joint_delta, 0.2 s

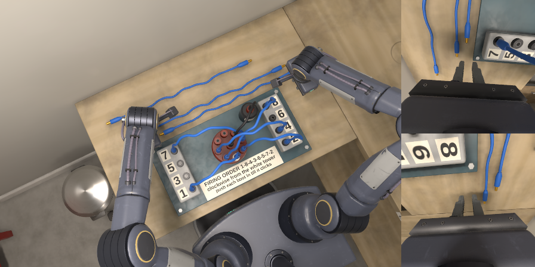R joints 26 28 27 99 -48 64 -67, 462 -323 66, 0 -17 -99, 100 1 -1, 19. L joints 1 34 14 88 -35 68 -62, 508 194 97, 0 9 -100, -100 0 0, 19. Torso joints 513. Base. Camera 296 116 1138, 14 -7 -99, -44 -90 0

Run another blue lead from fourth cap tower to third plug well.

R443528465482420533561500 L428558466453430548558500 B500500500
